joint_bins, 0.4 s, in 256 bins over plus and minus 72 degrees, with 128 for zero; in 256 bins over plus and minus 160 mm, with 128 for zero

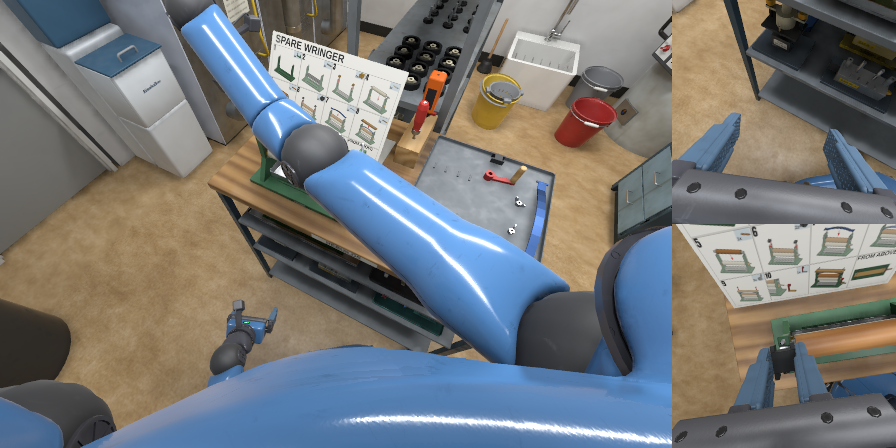R joints -32 76 38 -19 -106 -117, 707 88 1112, 27 -21 -94, -61 -79 0, 26. L joints 3 -36 108 18 -32 148, 334 193 668, 66 -13 -74, -27 -96 -8, 94. Torso joints 619. Base. Camera 97 -11 1528, 50 -8 -86, -16 -99 0

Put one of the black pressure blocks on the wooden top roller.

128 125 129 128 130 129 0 128 128 128 128 128 128 255 128 128 128 128
